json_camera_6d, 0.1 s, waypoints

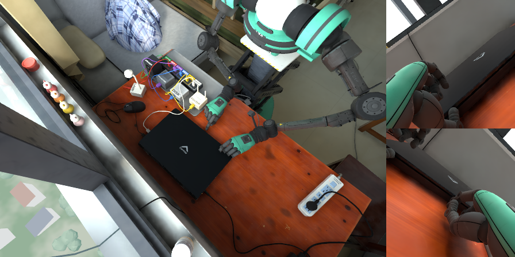R 88 -27 983, -31 69 65, -61 38 -69, 0, tips 33 78 95, 27 93 125, 5 40 64, -10 38 59, -22 37 55. L 141 101 881, -56 56 61, 72 -3 69, 22, tips 17 -21 106, 16 -73 108, 6 -44 74, -10 -40 66, -22 -39 60. Base. Camera 878, -3 -41 -91
{"right": {"position": [0.088, -0.027, 0.983], "rotation": [0.726, 0.615, -0.308, -0.613, 0.375, -0.695], "gripper": 0.000, "thumb": [0.033, 0.078, 0.095], "index": [0.027, 0.093, 0.125], "middle": [0.005, 0.040, 0.064], "ring": [-0.010, 0.038, 0.059], "little": [-0.022, 0.037, 0.055]}, "left": {"position": [0.141, 0.101, 0.881], "rotation": [-0.412, -0.826, 0.386, 0.719, -0.034, 0.694], "gripper": 0.022, "thumb": [0.017, -0.021, 0.106], "index": [0.016, -0.073, 0.108], "middle": [0.006, -0.044, 0.074], "ring": [-0.010, -0.040, 0.066], "little": [-0.022, -0.039, 0.060]}, "base": [0.000, 0.000, 0.000]}

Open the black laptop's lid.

{"right": {"position": [0.088, -0.030, 0.983], "rotation": [0.726, 0.615, -0.307, -0.614, 0.378, -0.693], "gripper": 0.000, "thumb": [0.033, 0.078, 0.095], "index": [0.028, 0.106, 0.123], "middle": [0.005, 0.040, 0.064], "ring": [-0.010, 0.038, 0.059], "little": [-0.021, 0.037, 0.054]}, "left": {"position": [0.140, 0.102, 0.882], "rotation": [-0.425, -0.817, 0.390, 0.716, -0.039, 0.697], "gripper": 0.022, "thumb": [0.017, -0.021, 0.106], "index": [0.016, -0.073, 0.108], "middle": [0.006, -0.043, 0.074], "ring": [-0.010, -0.040, 0.066], "little": [-0.021, -0.039, 0.060]}, "base": [0.000, 0.001, 0.000]}
